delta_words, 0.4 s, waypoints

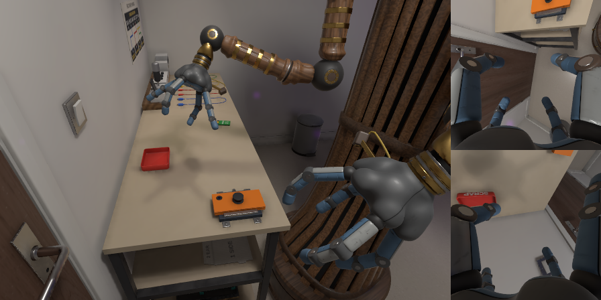R -157 362 750, -40 78 -48, -36 -62 -70, 133, tips 0 -81 179, 143 0 161, 0 72 179, -146 0 157. L 170 364 286, -60 79 14, 47 21 85, 132, tips 0 80 179, 71 0 179, 0 -71 179, -71 0 179. Base. Camera 1415, 0 56 83, 100 -1 0

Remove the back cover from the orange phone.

R left 10 down 14 away 35 tipaway 10 ccw 8 tipleft 11 close 30t500513500i503500497m500481500r499500500 L left 40 down 6 away 89 tipaway 6 cw 3 tipright 2 close 33t500483500i481500500m500519500r519500500 B500500500
